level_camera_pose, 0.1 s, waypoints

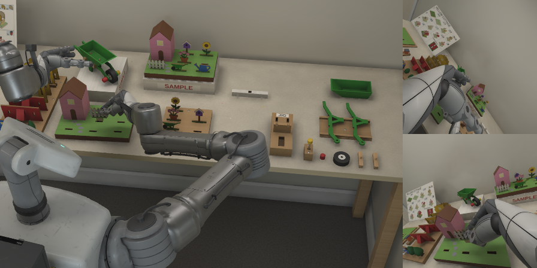R -316 1252 1426, -81 56 17, 18 -4 98, 0, tips 18 44 133, 18 57 135, 7 48 68, -11 47 60. L -342 983 1343, 83 21 51, 55 -30 -78, 104, tips 9 10 133, 25 -112 135, 6 -113 135, -11 -113 131. Base. Camera 1358, -1 69 72, 100 1 0
R421813607419556517518496598000t500500500i500500500m500500500r500500500 L415746586583521551555470422104t500500500i500500500m500500500r500500500 B500500500

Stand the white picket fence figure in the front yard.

R414813606419556518518496598000t505536480i508464477m500500501
